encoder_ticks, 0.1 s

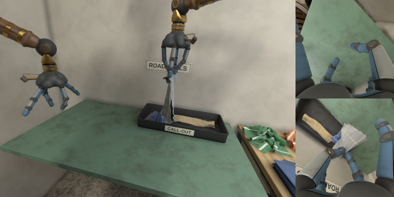R joints 36 98 -100 97 98 -79 -30, 707 -132 356, -1 0 -100, 0 100 0, 0, tips 0 -9 180, 115 0 177, 0 10 180, -116 0 177. L joints 73 92 -122 117 75 -61 -49, 518 429 147, 0 0 -100, 11 99 0, 55, tips 0 37 179, 146 0 157, 0 -37 179, -146 0 157. Torso joints 477. Base. Camera -42 -196 485, 90 22 -36, 26 -96 6
2453,3169,910,3152,3161,1148,1703,0,0,-9,180,115,0,177,0,10,180,-116,0,177,2883,3089,654,3381,2900,1359,1495,55,0,37,179,146,0,157,0,-37,179,-146,0,157,477,0,0,2048

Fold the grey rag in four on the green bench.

2451,3168,904,3106,3164,1149,1660,0,0,5,172,115,0,177,0,-8,170,-115,0,177,2883,3088,653,3380,2899,1359,1495,55,0,37,179,147,0,157,0,-37,179,-146,0,158,478,0,0,2048
